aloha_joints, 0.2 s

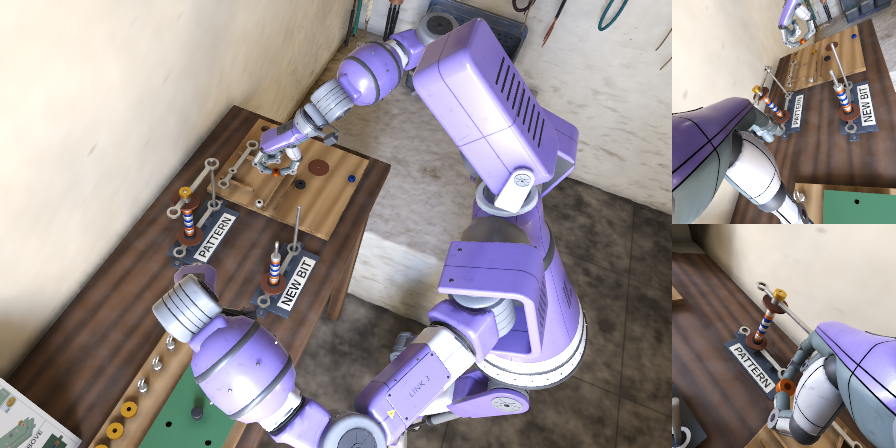R joints 125 45 -106 112 70 -51 56, 518 -75 195, -4 11 -99, 93 38 0, 6, tips 18 32 106, 18 61 108, 6 44 64, -10 42 57. L joints 84 68 -39 92 105 -87 -40, 479 326 266, 0 0 -100, -47 88 0, 96, tips 15 12 123, 21 -106 124, 4 -106 125, -13 -107 122. Torso joints 468. Base. Camera 214 745 1156, 11 -61 -78, -93 -34 13
[1.469, 1.182, -0.682, 1.599, 1.827, -1.525, -0.692, 1.00, 0.015, 0.012, 0.123, 0.021, -0.106, 0.124, 0.004, -0.106, 0.125, -0.013, -0.107, 0.122, 2.178, 0.788, -1.857, 1.951, 1.220, -0.882, 0.985, 0.06, 0.018, 0.032, 0.106, 0.018, 0.061, 0.108, 0.006, 0.044, 0.064, -0.010, 0.042, 0.057, 0.468, 0.000, 0.000, 0.000]

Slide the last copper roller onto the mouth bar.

[1.471, 1.183, -0.681, 1.600, 1.828, -1.526, -0.692, 1.00, 0.015, 0.012, 0.123, 0.021, -0.106, 0.124, 0.004, -0.106, 0.125, -0.013, -0.107, 0.122, 2.215, 0.661, -1.839, 2.041, 1.117, -1.047, 1.364, 0.00, 0.018, 0.034, 0.105, 0.019, 0.057, 0.106, 0.006, 0.044, 0.064, -0.010, 0.042, 0.058, 0.467, 0.000, 0.000, 0.000]
